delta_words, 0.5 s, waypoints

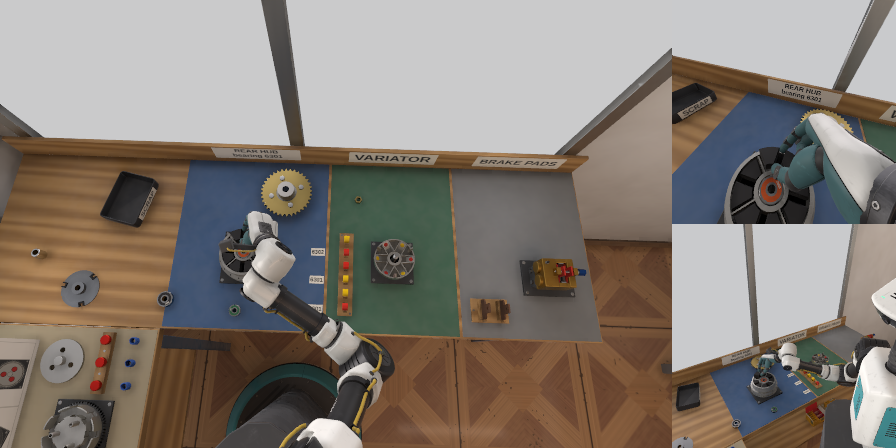R -233 972 305, -52 86 2, 5 0 100, 11, tips 15 28 124, 15 63 125, 7 45 62, -10 43 56, -22 42 51. Base. Camera 1074, 1 95 32, 100 -1 0

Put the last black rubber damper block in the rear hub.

R down 8 tipaway 0 close 11t501511497i501491497r500500500l501500500 B500500500
